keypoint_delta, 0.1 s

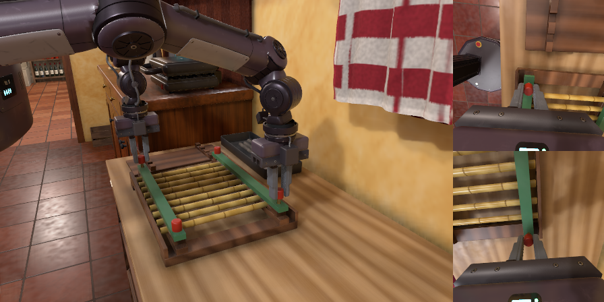R 103 340 657, 1 100 0, 92 0 40, 19. L -249 341 886, 0 100 0, 92 0 40, 19. Base. Camera 430, -1 35 94, 100 3 0

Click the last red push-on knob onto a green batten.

R500510500517501507482501492 L500509500482501493517501508 B500500500
